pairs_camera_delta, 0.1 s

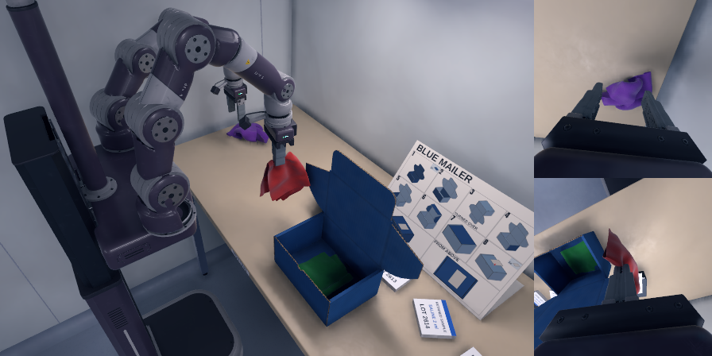R 33 -51 1075, 3 76 65, -35 -60 72, 2. L -120 -256 1527, 2 76 65, -52 -55 65, 70. Base. Camera 951, -3 -75 -66

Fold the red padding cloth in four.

R: position x=-19 y=-25 z=+24 rotation rx=+0.6 ry=+4.9 rz=+4.2 grip=-2 | L: position x=+0 y=+0 z=+0 | base forward=+0 left=+0 turn_left=+0.0
